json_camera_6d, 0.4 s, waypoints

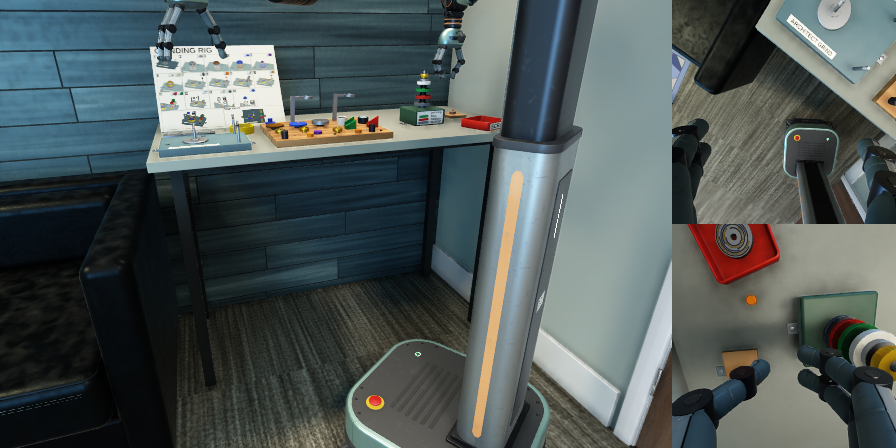R 395 -530 1506, -1 92 38, -96 10 -27, 24, tips 0 -21 146, 12 20 147, -12 20 147. L -309 -375 932, 1 92 39, 62 -32 72, 126, tips 0 75 145, 12 -74 147, -12 -74 147. Base. Camera 1124, -1 -92 -39
{"right": {"position": [0.395, -0.530, 1.506], "rotation": [0.290, 0.368, -0.883, -0.957, 0.098, -0.273], "gripper": 0.024, "thumb": [0.000, -0.021, 0.146], "index": [0.012, 0.020, 0.147], "middle": [-0.012, 0.020, 0.147]}, "left": {"position": [-0.309, -0.375, 0.932], "rotation": [-0.788, -0.235, 0.569, 0.616, -0.315, 0.722], "gripper": 0.126, "thumb": [0.000, 0.075, 0.145], "index": [0.012, -0.074, 0.147], "middle": [-0.012, -0.074, 0.147]}, "base": [0.000, 0.000, 0.000]}

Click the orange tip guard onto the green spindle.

{"right": {"position": [0.466, -0.416, 1.513], "rotation": [0.537, 0.323, -0.780, -0.843, 0.176, -0.508], "gripper": 0.025, "thumb": [0.000, -0.022, 0.146], "index": [0.012, 0.021, 0.147], "middle": [-0.012, 0.020, 0.147]}, "left": {"position": [-0.309, -0.375, 0.933], "rotation": [-0.788, -0.234, 0.569, 0.615, -0.315, 0.722], "gripper": 0.126, "thumb": [0.000, 0.075, 0.145], "index": [0.012, -0.074, 0.147], "middle": [-0.012, -0.074, 0.147]}, "base": [0.000, 0.000, 0.000]}
